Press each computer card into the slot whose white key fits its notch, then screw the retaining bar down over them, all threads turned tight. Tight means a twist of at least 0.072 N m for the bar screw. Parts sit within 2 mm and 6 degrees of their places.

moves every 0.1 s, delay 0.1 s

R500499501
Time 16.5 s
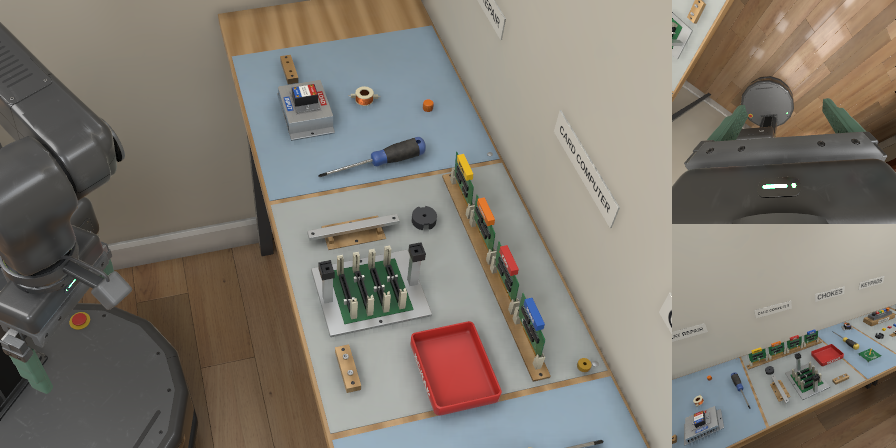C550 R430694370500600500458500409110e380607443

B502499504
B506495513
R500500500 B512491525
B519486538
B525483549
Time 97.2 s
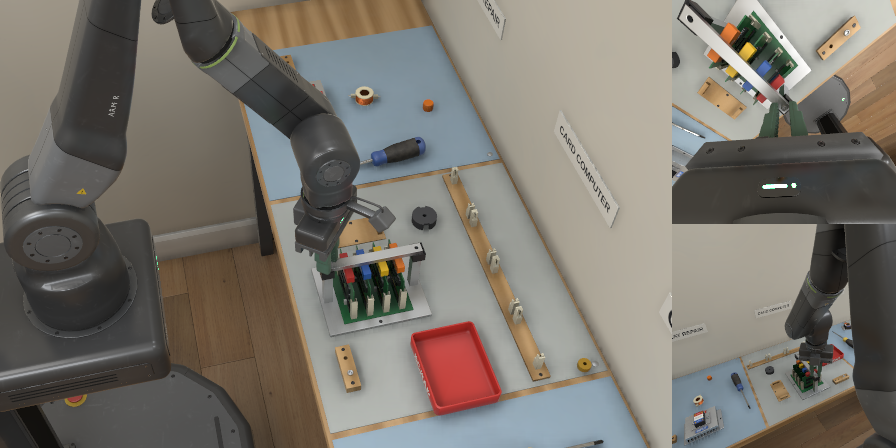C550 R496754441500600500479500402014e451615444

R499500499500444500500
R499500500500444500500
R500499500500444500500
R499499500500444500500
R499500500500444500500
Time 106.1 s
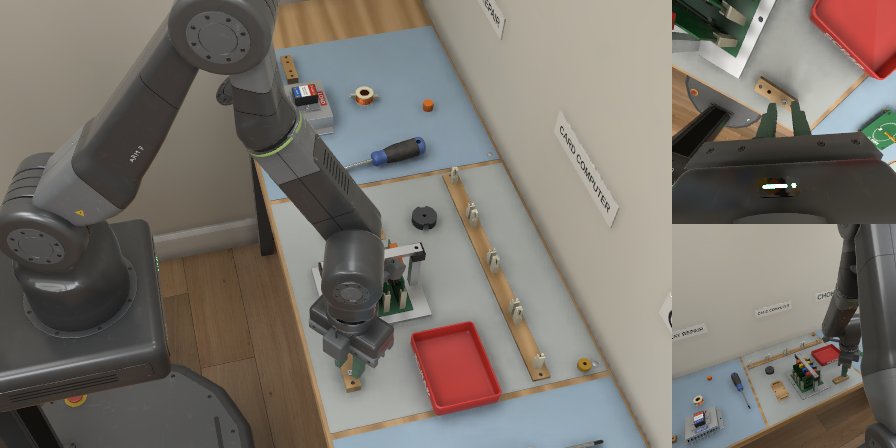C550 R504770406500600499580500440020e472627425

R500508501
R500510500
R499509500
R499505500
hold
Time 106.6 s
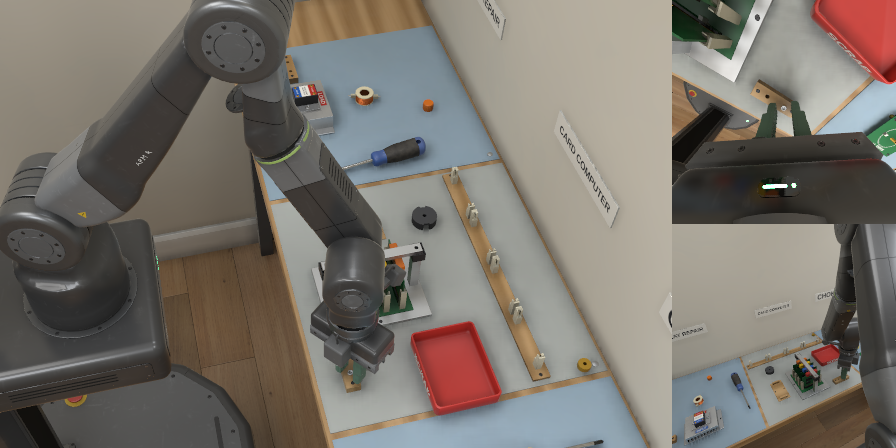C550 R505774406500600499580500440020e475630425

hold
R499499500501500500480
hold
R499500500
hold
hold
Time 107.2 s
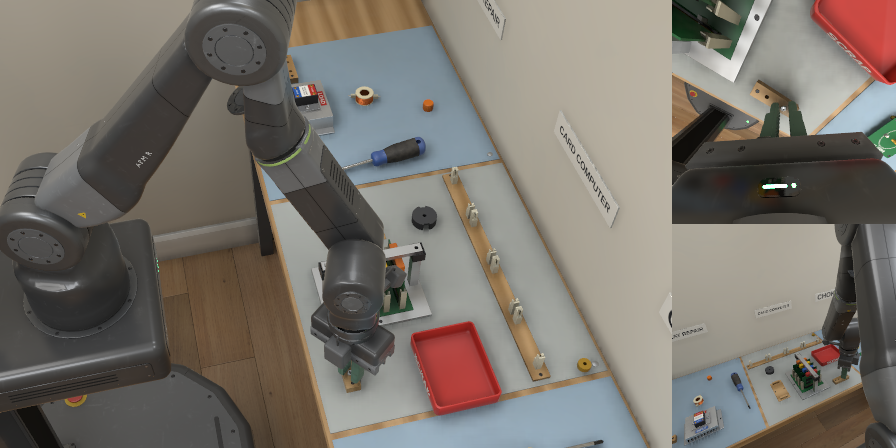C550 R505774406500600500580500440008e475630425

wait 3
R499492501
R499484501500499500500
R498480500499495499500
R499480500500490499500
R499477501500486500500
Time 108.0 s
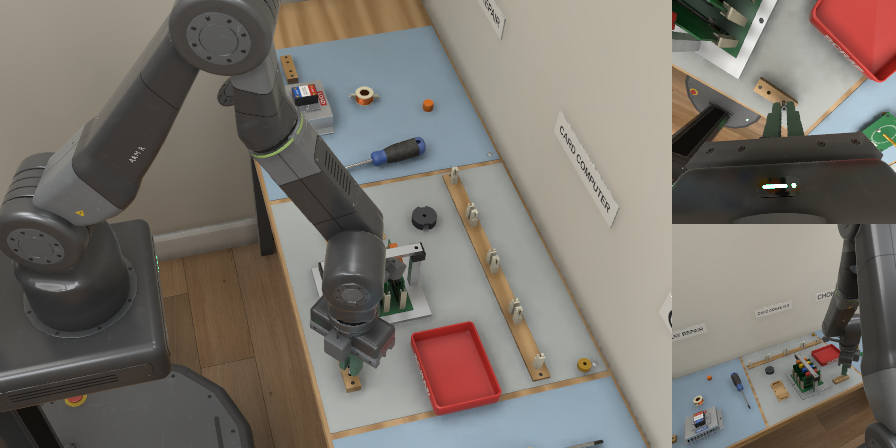C550 R505768406500600500583500445007e469625425

R500473500500483500500
R499472500500482500500
R499473501500481500500
R501474504500481500500
R503476507500481500500
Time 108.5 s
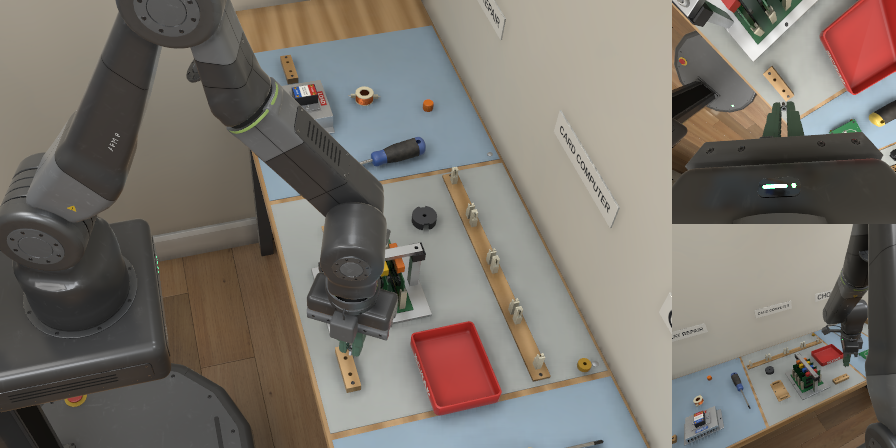C550 R505754406500600500597500475007e457617427

R506481511500482500500
R508487514500483500500
R511492519500483500500
R514495525500482500500
R516497530500482500500
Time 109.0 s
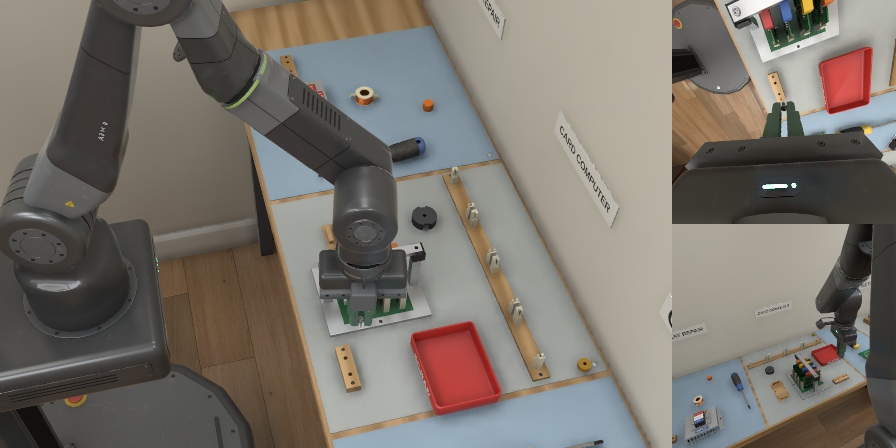C550 R510746414500600500600500508007e454616431

R518499532500482500500
R518500533500481500500
R518500533500481500500
R518499533501481499500
R518499533501482499500
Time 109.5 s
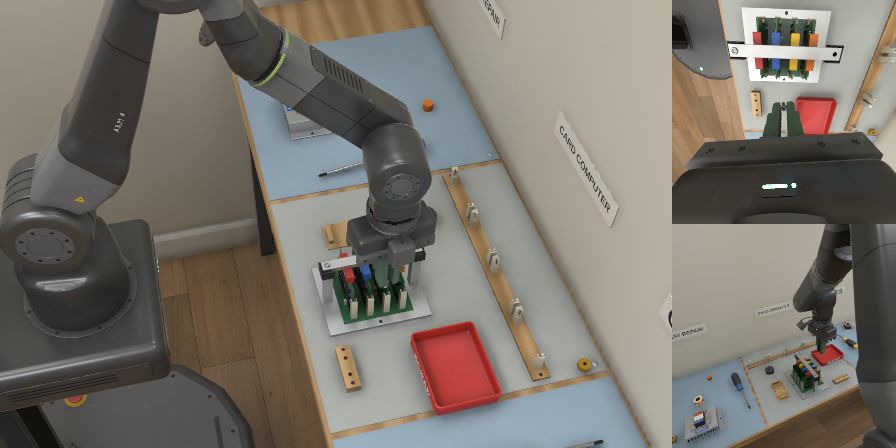C550 R520746431500600499591501542007e459619440

R518499532500482500500
R518499530500482500500
R513500523501485500500
R508500516501490500500
R505502509500494499500
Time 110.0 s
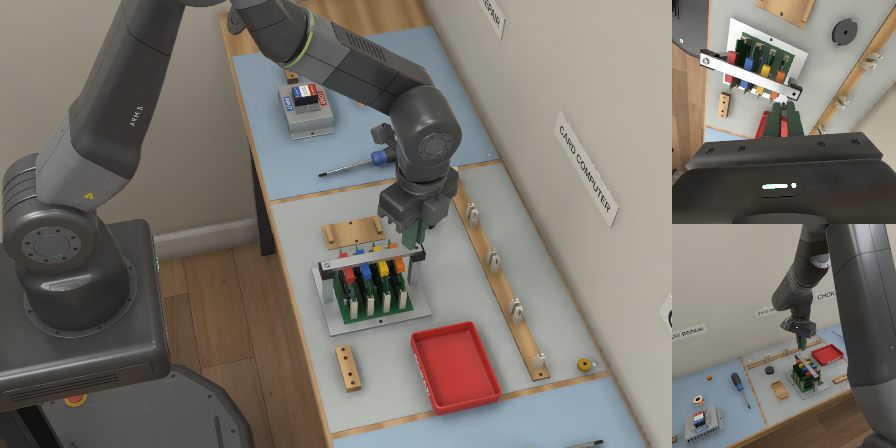C550 R529746447500600500573500568007e463622446

R503505506
R501504503
hold
hold
hold
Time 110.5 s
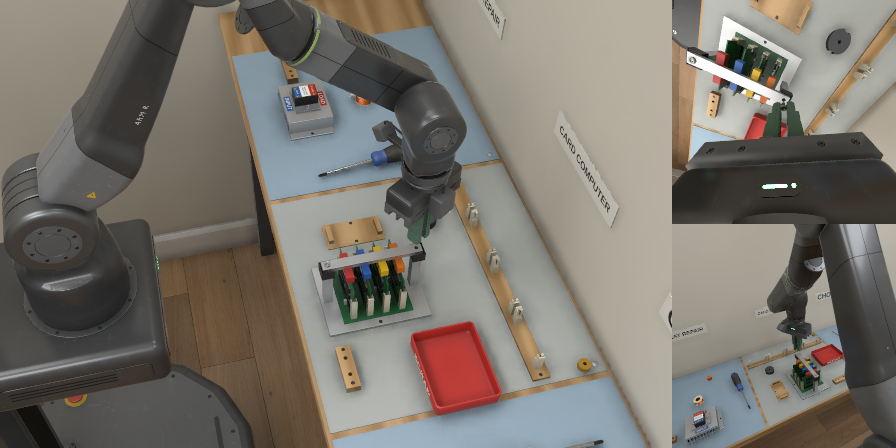C550 R530748449501600500571500570007e464623448

R499501500
R499503500
R499504500
R499504500
R499503500
R499502500
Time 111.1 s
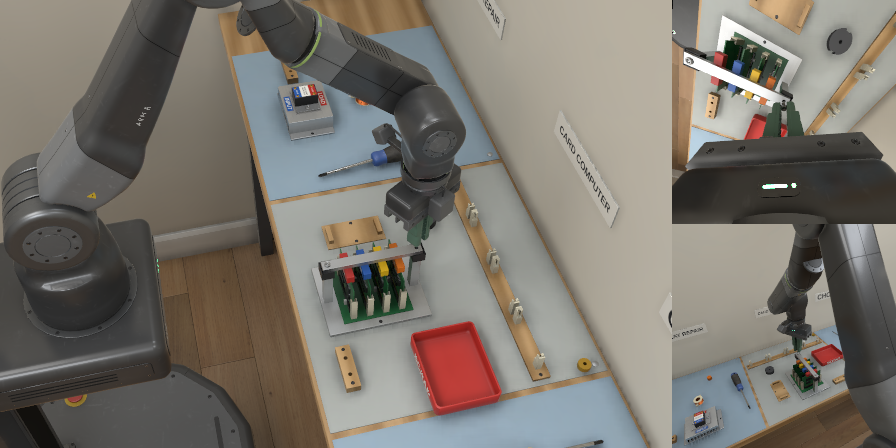C550 R530750449501600500571500570007e466624448

R499503499
R499504499
R499504500
R499504500
R499504500
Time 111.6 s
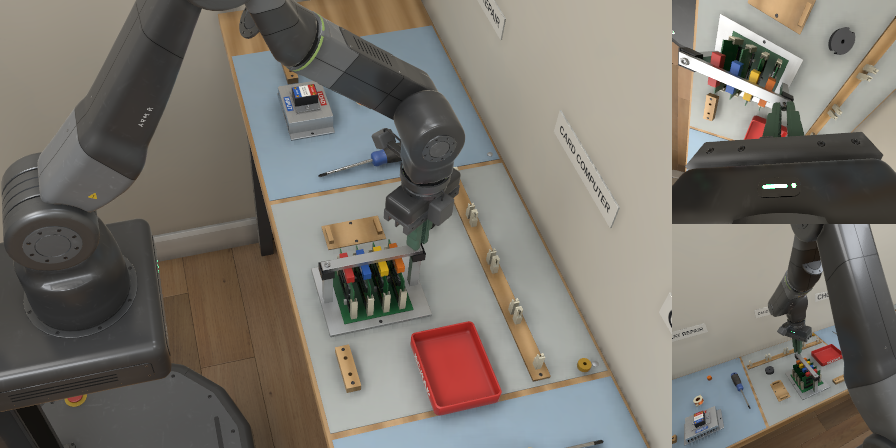C550 R530752449500600500571500570007e467625448

R499504500
R499504500
hold
hold
R499500500500517501500
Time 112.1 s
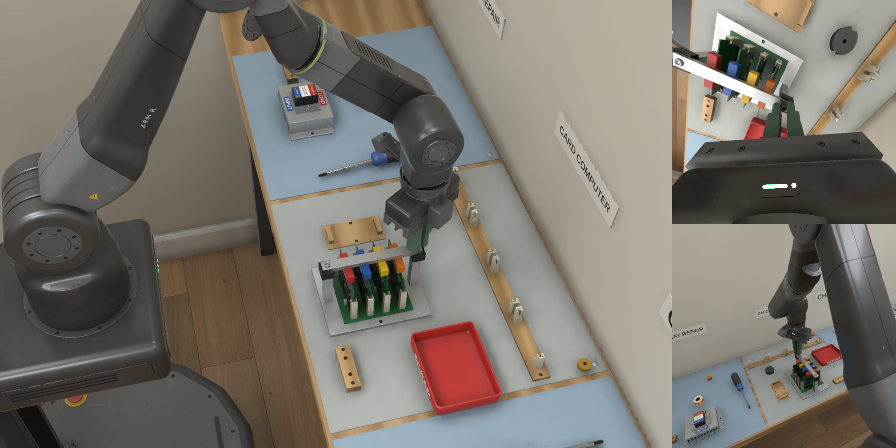C550 R530753449501600500571500570007e468626449

R499500500500534501500
R499500500500546500500
R499500500500552499500
R499500500500555500500
R499500500501556500500
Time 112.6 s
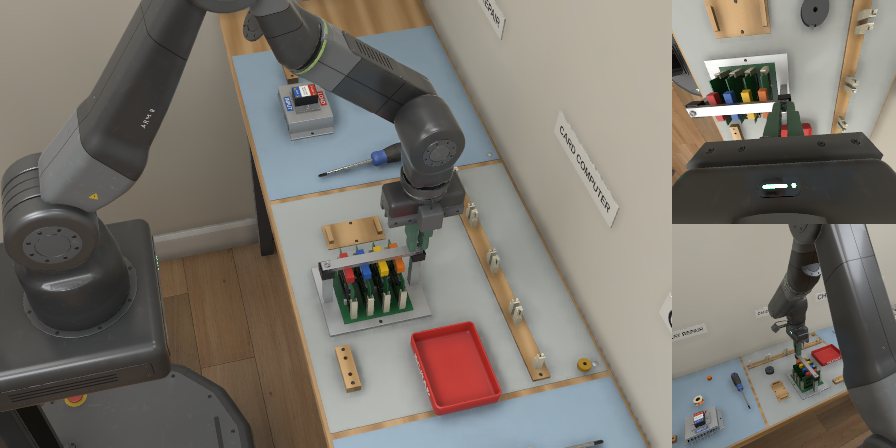C550 R530753449500600500600500505007e468626449

R499500500500556500500
R499500500500556500500
R499500500500556500500
R499500500500556500500
R499500500500556500500
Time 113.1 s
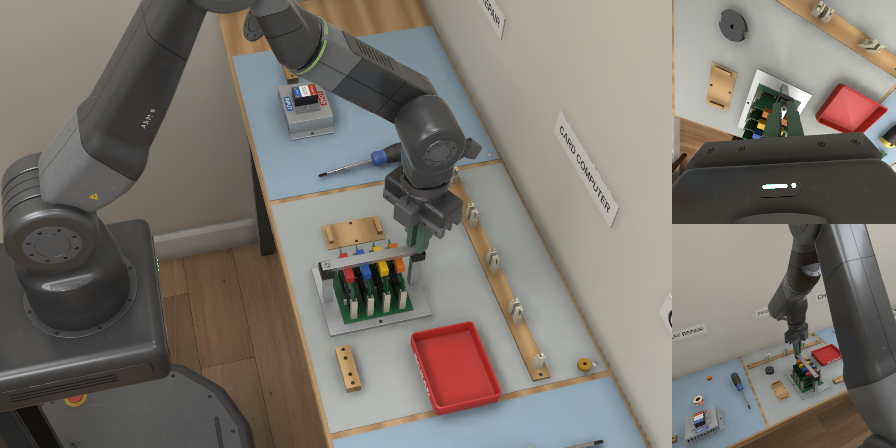C550 R530754449500600500554500416007e468626449

R499500500500556499500
R499500500500556499500
R499500500500556500500
R499500500500556500500
R499500500500556500500
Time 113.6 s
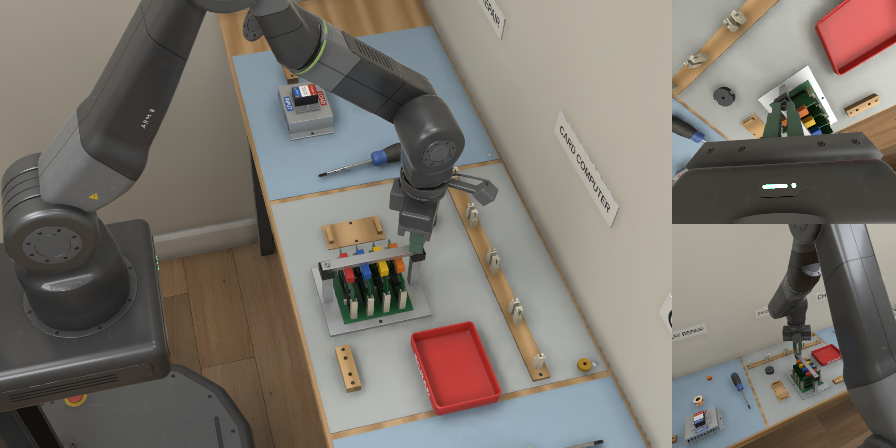C550 R530754449500600500454500411007e468626449

R499500500500556500500
R499500500500556500500
R499500500500556499500
R499500500500556499500
R499500500500556500500
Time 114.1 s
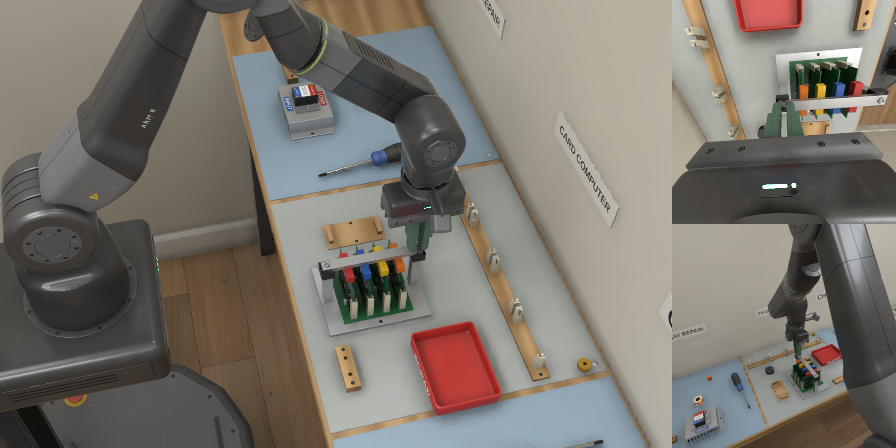C550 R530754449500600499400500495007e468626449

R499500500501556500500
R499500500500556499500
R499500500500553500510
R499500500500538500508
R499500500500521500500
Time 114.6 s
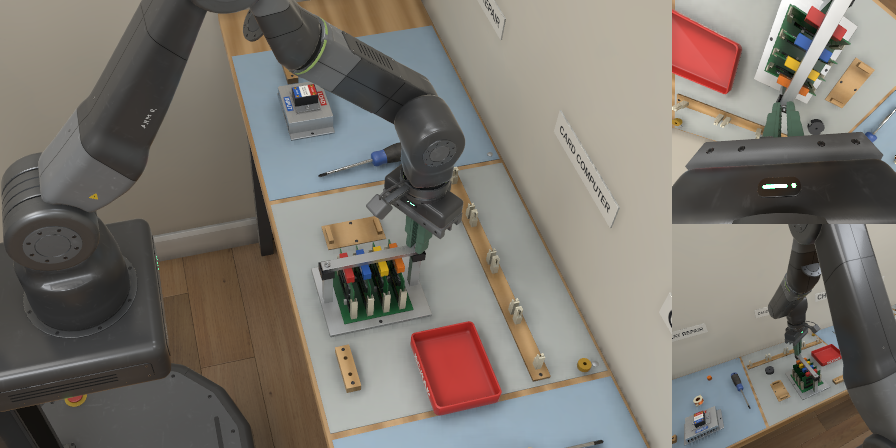C550 R530754449500600500442500581008e468626449

R499500500500509500500
hold
hold
hold
hold
R499499500500483499500
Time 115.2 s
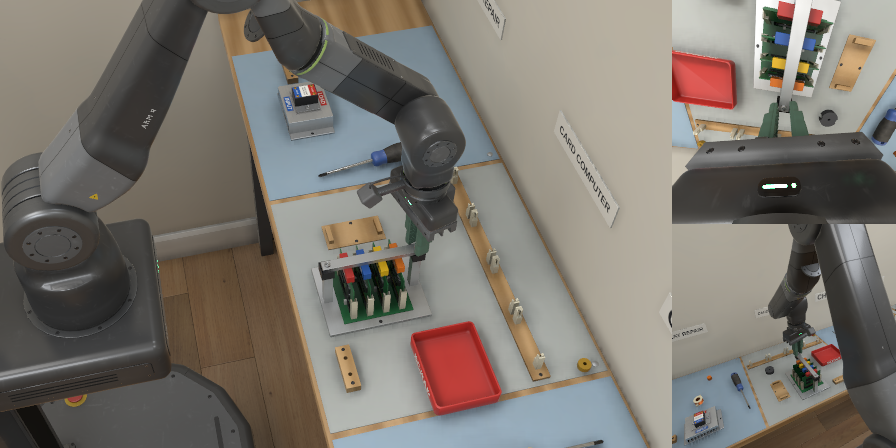C550 R530754449500600500452500588015e468626449

R499499500500465499500
R499499499500453500500
R499500499500447500500
R499500500500445500500
R499499500500444500500
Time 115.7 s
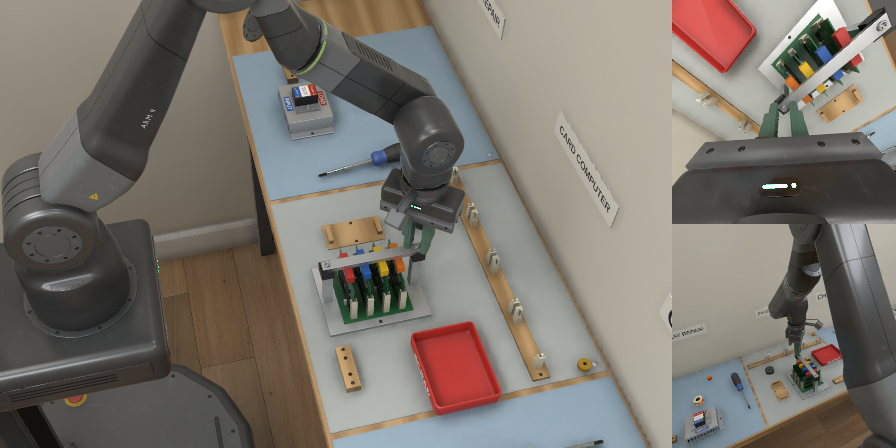C550 R530754449500600500403500522015e468626449

R499499500500444500500
R499499500500444500500
R499500500500444500500
R499500500500444500500
R499500500500444500500
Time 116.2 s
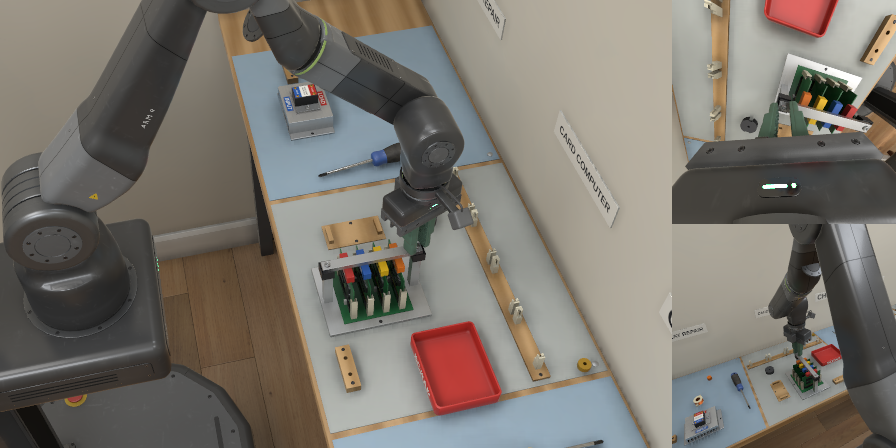C550 R530754449500600500432500427015e468626449

R499499500499444500500
R499499499499444500500
R499499500500444500500
R499499500500444500500
R500499500500444500500
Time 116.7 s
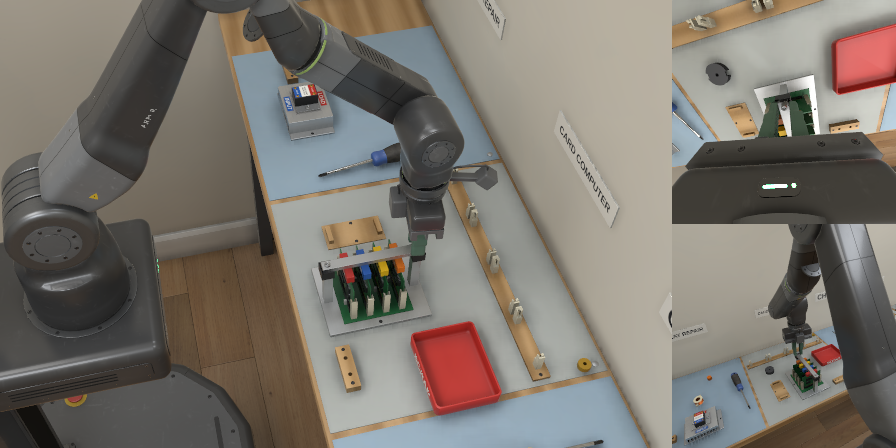C550 R530754449500600500530500404015e468626449

R499500499500444500500
R499500499500444500500
R499500500500444500500
R499499500500444500500
R499499500500444500500
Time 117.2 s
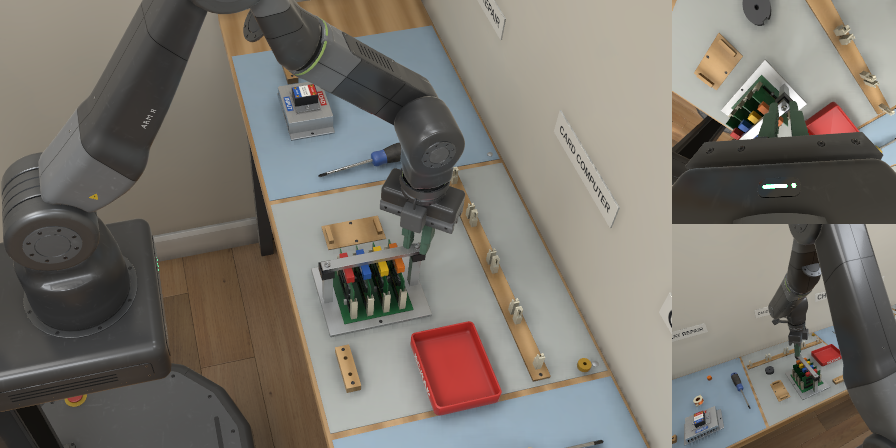C550 R530754449500600500598500478015e468626449

R499499500500445500500
R499500500500445500500
R499500500500444499500
R500499500500444499500
R499499500500444500500
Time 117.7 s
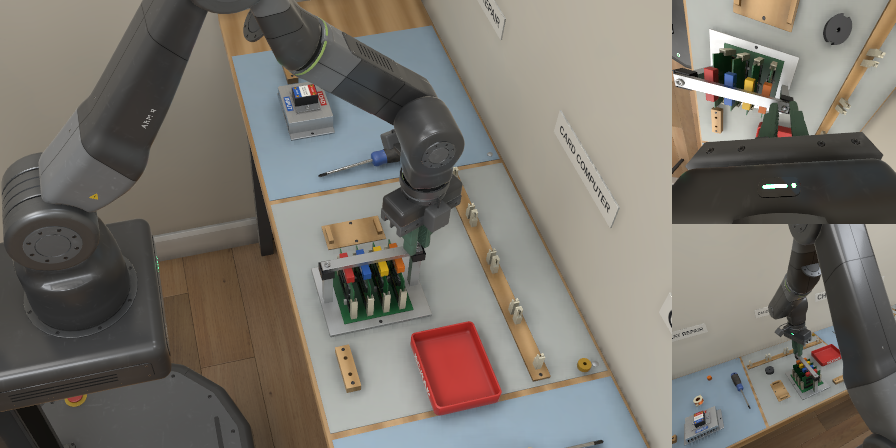C550 R530754449500600500569500573015e468626449

R499499500500444500500
R499500499500447500485
R499499499500462500500
R499499500500478500500
R499499500500491500500
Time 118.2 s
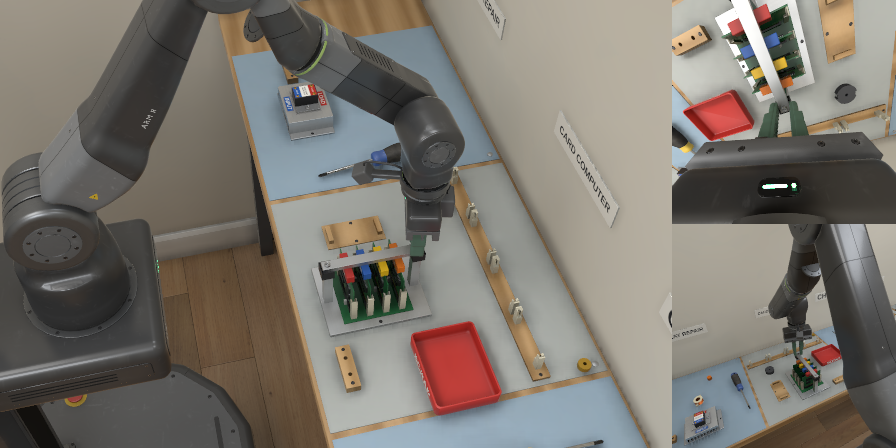C550 R530754449500600500497500600014e468626449

hold
R499500500500500500500
hold
hold
hold
R499500500500517500500
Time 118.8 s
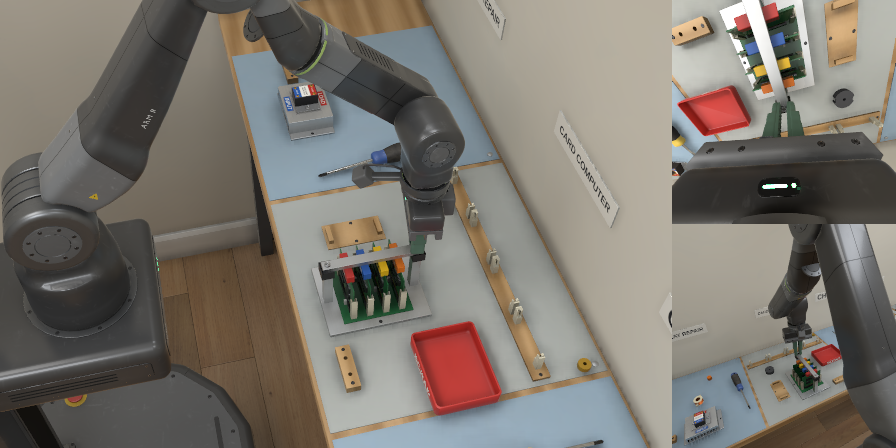C550 R530754449500600500494500600008e468626449

R499500500500536500500
R499500500500548500500
R499500500500553500500
R499500499500555500500
R499500499500555500500
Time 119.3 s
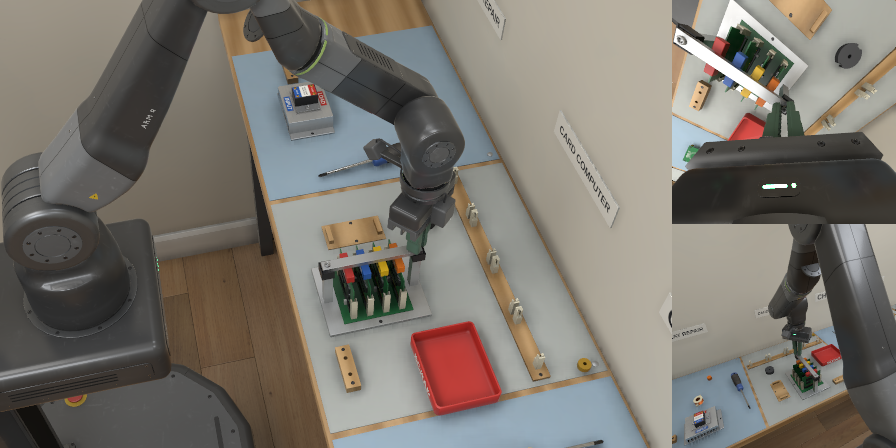C550 R530754449500600500572500569008e468626449

R499500499500556500500
R499500499500556500500
R499500499500556500500
R499500499500556500500
R499500499500556500500
